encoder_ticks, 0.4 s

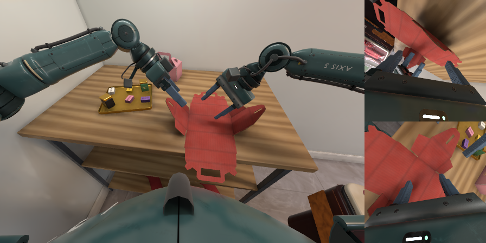R joints 103 53 -101 109 -65 55 -84, 459 -109 885, 11 58 -81, 71 53 47, 69. L joints 90 32 -79 91 115 -71 -18, 475 3 923, -9 -62 -78, 96 17 -24, 110. Torso joints 248. Base. Head -1 46. Camera 110 -2 1177, 69 -1 -72, -2 -100 0
3220,2649,903,3284,1307,2673,1093,69,3075,2408,1147,3079,3357,1243,1839,110,248,0,0,2048,2035,2573

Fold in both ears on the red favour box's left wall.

3173,2579,889,3263,1261,2607,925,56,3008,2463,1156,3090,3336,1245,1583,110,250,0,0,2048,2036,2572
